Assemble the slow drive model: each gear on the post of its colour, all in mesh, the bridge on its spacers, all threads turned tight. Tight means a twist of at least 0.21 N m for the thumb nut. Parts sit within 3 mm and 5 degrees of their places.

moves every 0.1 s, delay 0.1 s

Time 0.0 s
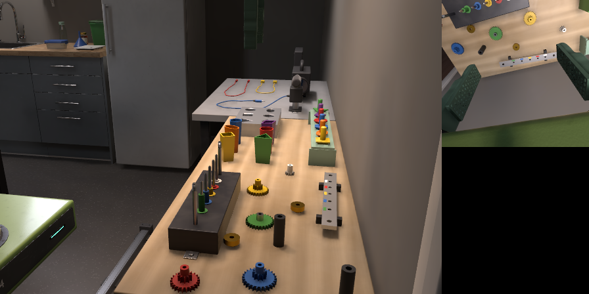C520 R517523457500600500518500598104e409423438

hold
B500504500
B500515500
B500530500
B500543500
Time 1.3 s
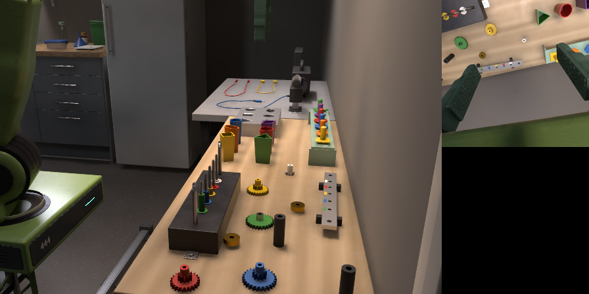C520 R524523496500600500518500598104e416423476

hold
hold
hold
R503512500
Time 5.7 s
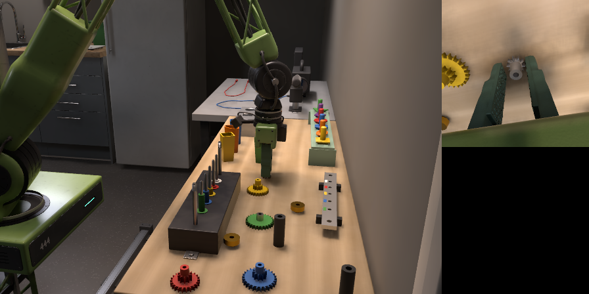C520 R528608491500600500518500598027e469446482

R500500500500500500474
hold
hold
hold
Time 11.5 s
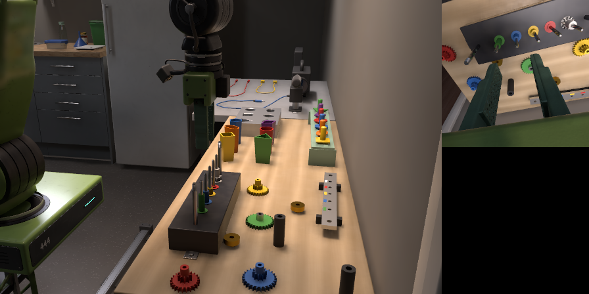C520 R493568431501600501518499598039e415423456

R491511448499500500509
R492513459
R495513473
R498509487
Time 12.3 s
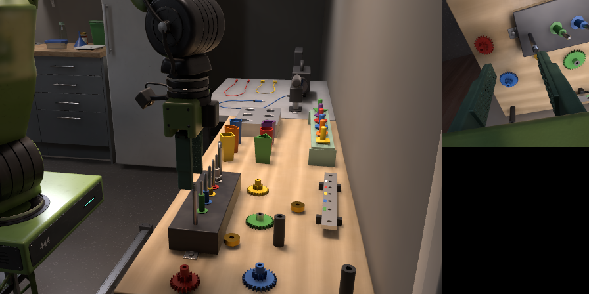C520 R490574406500600500518500598055e420426444

hold
B500495500
B500483500
B500469500
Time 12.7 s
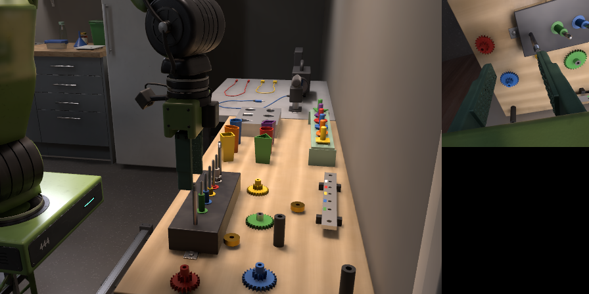C520 R489574405500600500518500598055e420426444

B500460500
B500460500
B500469500
B500484500
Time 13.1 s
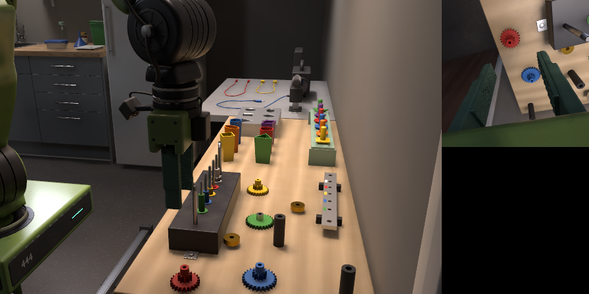C520 R486574389500600500518500598055e418426429

hold
hold
hold
hold
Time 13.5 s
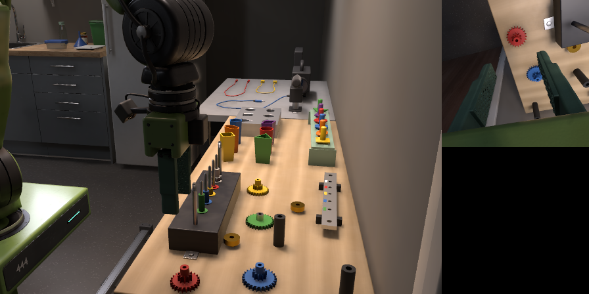C520 R486574387500600500518500598055e417426425

hold
R500511500
R500523500
R501538500
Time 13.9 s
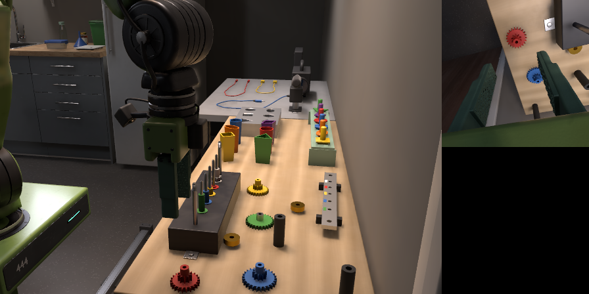C520 R486577387500600500518500598055e418426424

R500545501
R500541500
R500528500
R500514500
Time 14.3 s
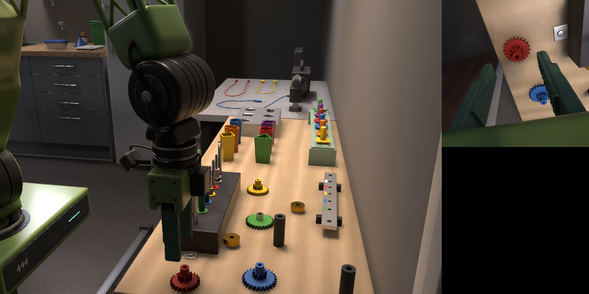C520 R486594387500600500518500598055e432432417

hold
hold
hold
R503509500500500500479
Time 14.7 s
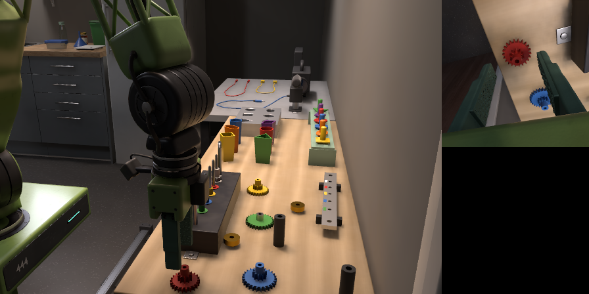C520 R486596387500600500518500598055e435433415

R505517500500500500472
R505521499
R501518500
R500512500
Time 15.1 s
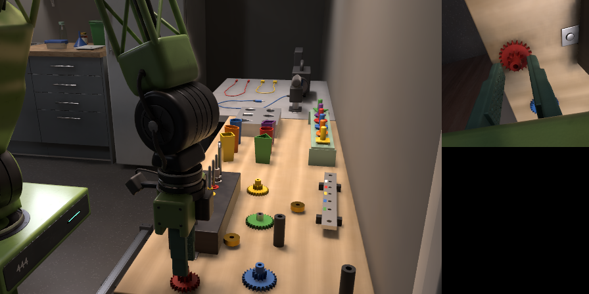C520 R487603387500600500518500598027e441436412

R501505500
R500501500
R500501500500500500474
R500500500
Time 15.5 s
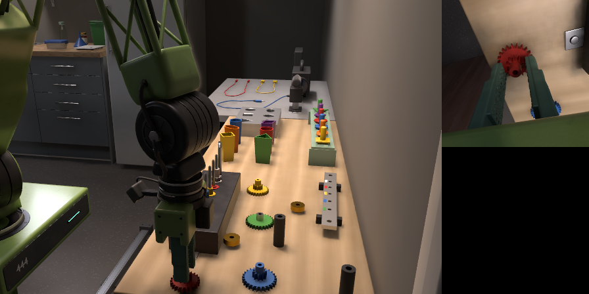C520 R488606387500600500518500598026e444438411

hold
hold
hold
hold
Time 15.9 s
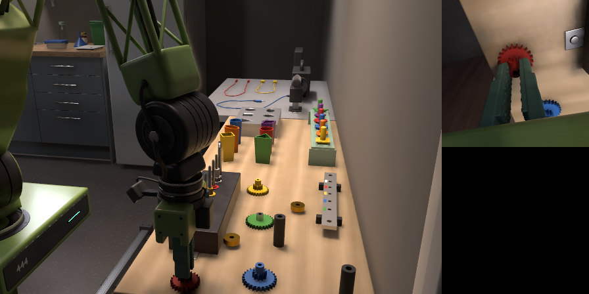C520 R488606387500600500518500598013e444438411

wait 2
R500486501
R500471502500501500500
R500457507500502500500
R502453512500502500500
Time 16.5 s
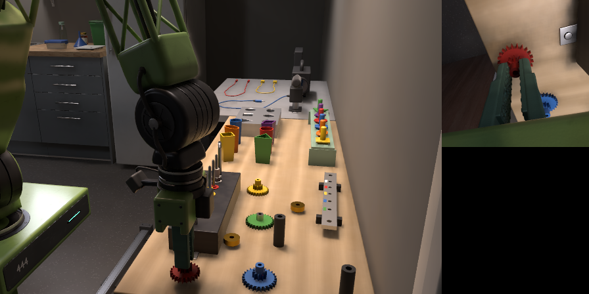C520 R488599387500600500518500598013e438435414

R503451521500502500500
R505455528500502500500
R506462537500502500500
R507469543501502500500
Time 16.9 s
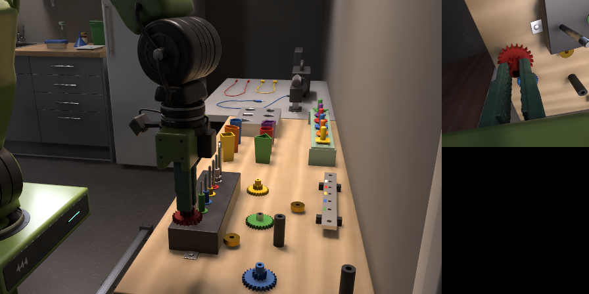C520 R489579396500600499522500598013e421427427

R508477548501502500500
R508483550501502500500
R508489552501502500500
R509496553501502500500
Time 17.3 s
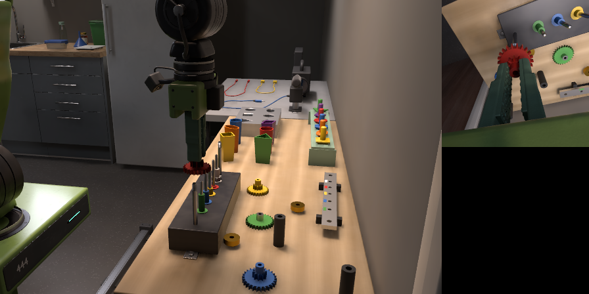C520 R492568416500600499525500597013e412423438

R510503554501502500500
R509508554501502500500
R509515550501502500500
R508521543501502500500
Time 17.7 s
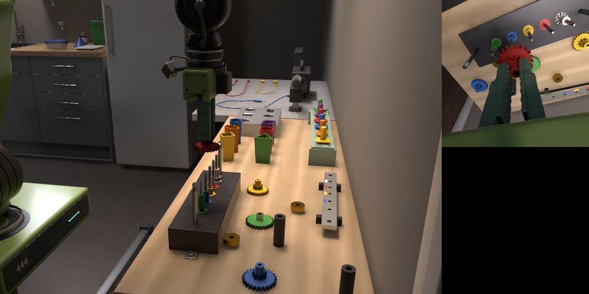C520 R495568440500600500528500596013e413423446

R505523527
R502521511500501500500
R501513503
R501504501
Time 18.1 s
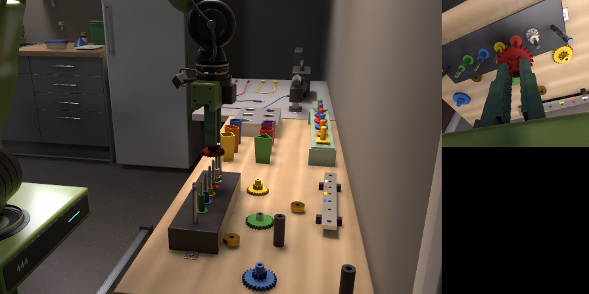C520 R497576452500600500530500595013e422425450

hold
hold
R500502500500498500500
R499503500500496500500
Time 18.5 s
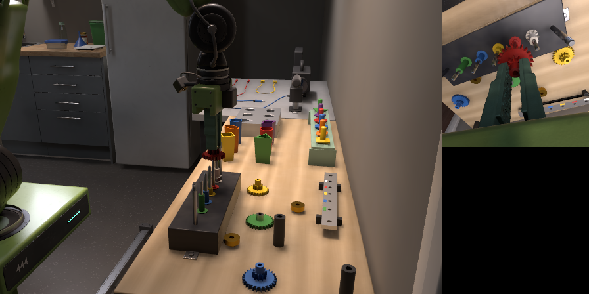C520 R497577452500600500530500595013e423426450

R499504500
R499504500
R500504500
R500506500
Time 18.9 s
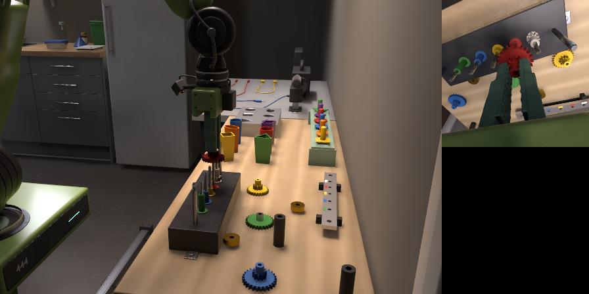C520 R497579452500600500527500596013e424426450

R500513500
R500521500
R501525500
R500524500
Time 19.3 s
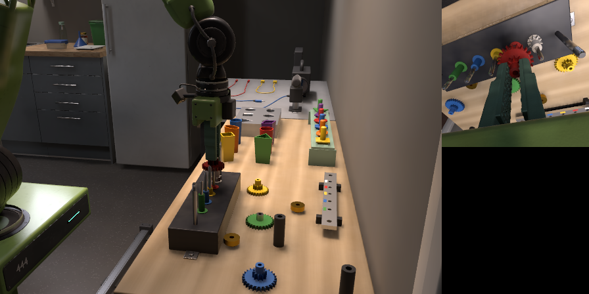C520 R497585452500600500527500596013e429428451

R500518500
R500511500
R500506500
R500503500
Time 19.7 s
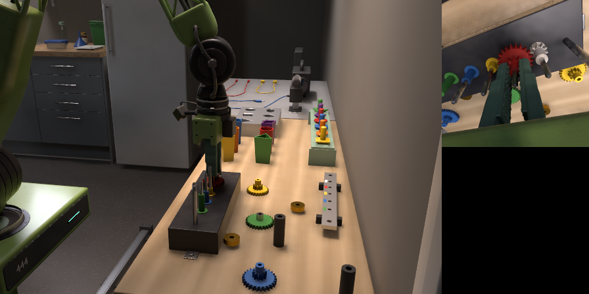C520 R497593452500600500527500596012e437431451

hold
hold
R500500500500500500510
R500500500500500500509
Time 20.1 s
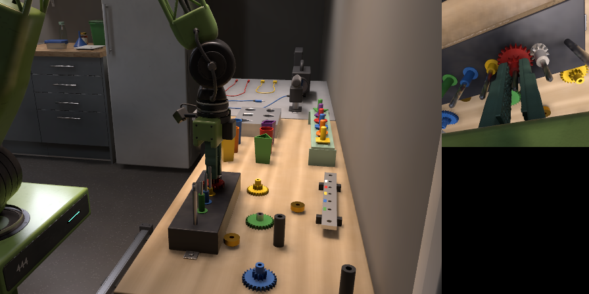C520 R497594452500600500527500596012e438431451

hold
hold
R500498500
R500488500
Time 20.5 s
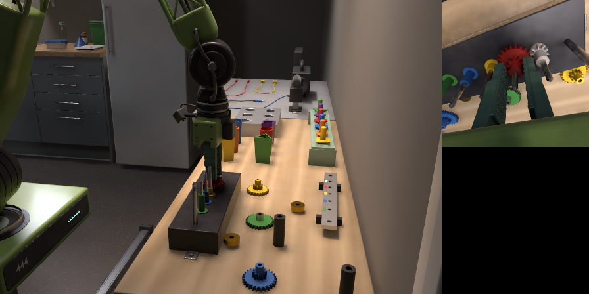C520 R497594452500600500527500596022e438431451

R500476500
R503464503
R510461507
R520475515
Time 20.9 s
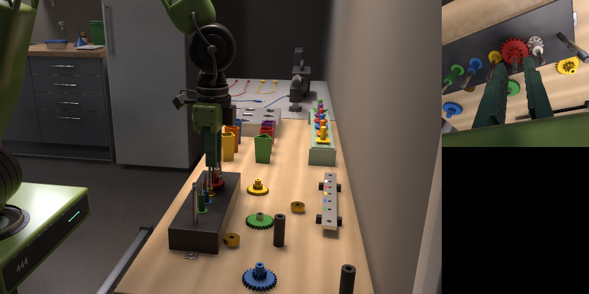C520 R498584453500600500527500596022e429428451

R531496523500499500514
R535516526
R532526524501500500524
R529532521
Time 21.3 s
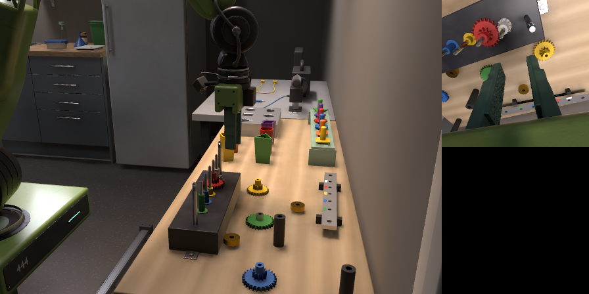C520 R509580462500600499526501597035e433429455

R525533519500500499510
R517528514
R510521508
R505511503
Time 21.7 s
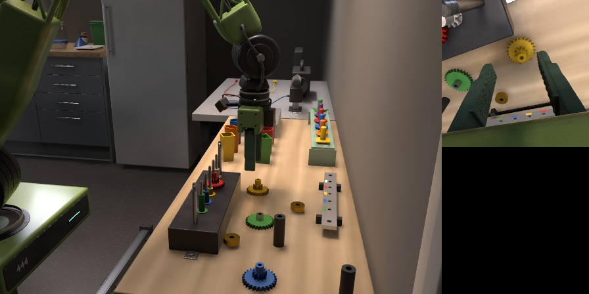C520 R519593470500600500526500596055e451437460

hold
hold
R502509499500500500479
R505518498500500500472
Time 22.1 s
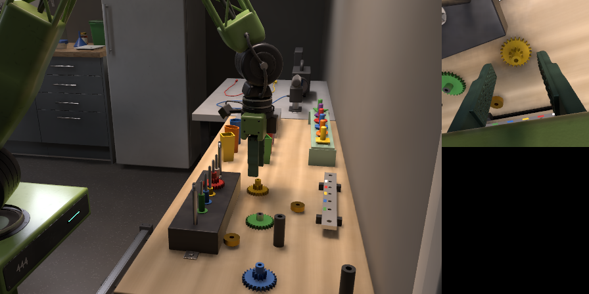C520 R521596471501600500526500597055e454439461

R504521499
R501518500
R500512500
R500506500
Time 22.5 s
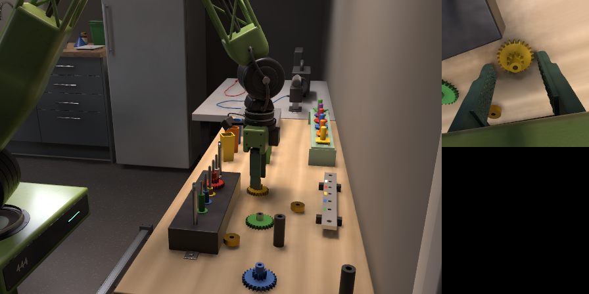C520 R522604470501600500526500597051e461443462

hold
hold
R500500500500500500474
hold
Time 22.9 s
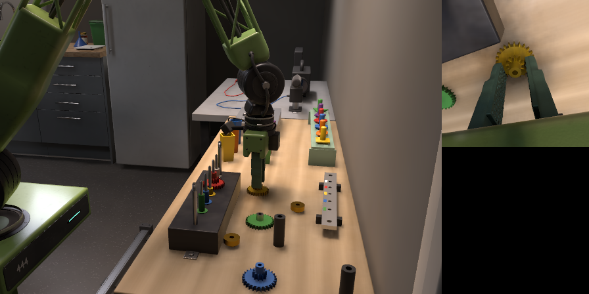C520 R522606470501600500526500597027e462444462

hold
hold
hold
hold
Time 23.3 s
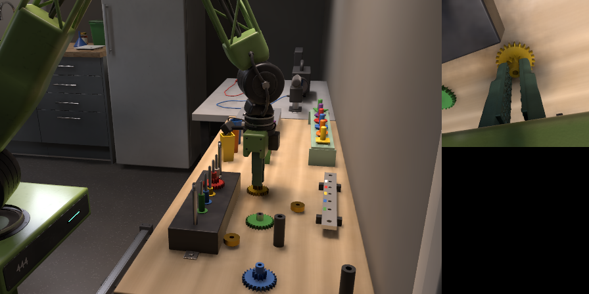C520 R522606470501600500526500597013e462444462

R500487499
R500472499500499500500
R497459498500498500500
R495454495500497501500
